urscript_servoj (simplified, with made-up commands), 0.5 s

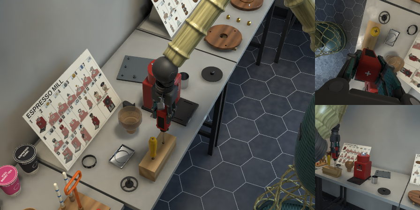R joints 141 8 32 108 -37 -47 -25, 682 -13 254, 1 -1 -100, 96 -27 1, 42. Torso joints 641. Base. Camera 485 972 1452, 14 -64 -75, -98 -21 0
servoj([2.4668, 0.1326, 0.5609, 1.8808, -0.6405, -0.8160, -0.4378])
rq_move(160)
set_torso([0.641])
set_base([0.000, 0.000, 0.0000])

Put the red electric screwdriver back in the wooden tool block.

servoj([2.4569, 0.1269, 0.5525, 1.8853, -0.6470, -0.7973, -0.4342])
rq_move(183)
set_base([0.000, 0.000, -0.0004])
